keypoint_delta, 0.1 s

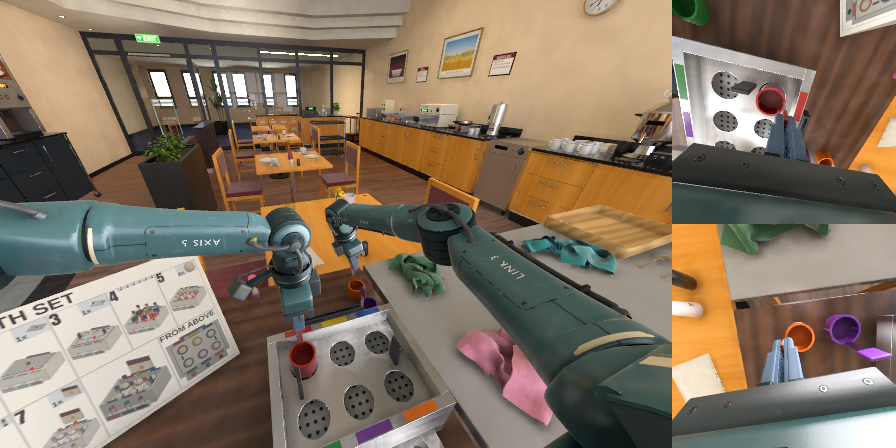R 59 475 567, 24 96 10, 42 -1 -91, 3. L -74 386 289, 0 100 1, -30 -1 95, 3. Base. Camera 583, 0 49 87, 100 0 0

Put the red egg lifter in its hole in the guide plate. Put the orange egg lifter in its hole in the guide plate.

R500498500502501495498501503 L500501500501500496499500504
